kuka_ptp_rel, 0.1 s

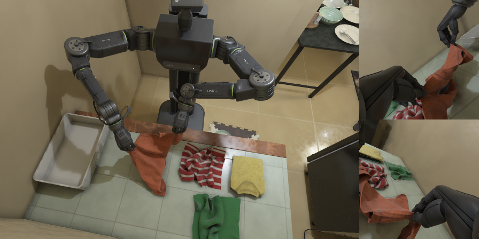R joints 113 51 -123 102 93 -25 16, 581 -160 1051, 11 18 -98, 80 57 19, 0, tips 12 31 105, 19 42 105, 3 42 105, -10 38 102, -24 40 92. L joints 109 30 -114 130 39 -73 114, 473 17 1052, 24 -16 -96, -97 7 -25, 0, tips 12 -44 102, 18 -39 105, 2 -42 107, -11 -38 103, -24 -40 92. Torso joints 758. Base. Camera 857 76 1909, -46 -5 -89, -14 99 2

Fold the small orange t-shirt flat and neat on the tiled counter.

R: PTP_REL {A1 1.10, A2 1.02, A3 0.28, A4 1.37, A5 -3.96, A6 -0.98, A7 5.71}
L: PTP_REL {A1 2.59, A2 -0.93, A3 -0.73, A4 -1.18, A5 1.90, A6 0.58, A7 1.28}
